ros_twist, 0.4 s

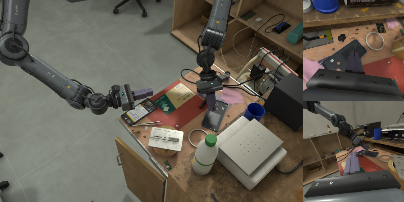R 510 117 887, 0 100 0, 100 0 0, 0. L 600 361 806, 65 -1 -76, 0 -100 1, 0. Camera 1137 -42 1696, -58 15 -80, 27 96 -1

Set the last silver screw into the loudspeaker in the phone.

right_twist: {linear: {x: 0.000, y: 0.000, z: 0.000}, angular: {x: 0.00, y: 0.00, z: 0.00}}
right_gripper: {position: 0.000}
left_twist: {linear: {x: -0.050, y: -0.054, z: 0.053}, angular: {x: -0.56, y: 0.01, z: 0.01}}
left_gripper: {position: 0.003}
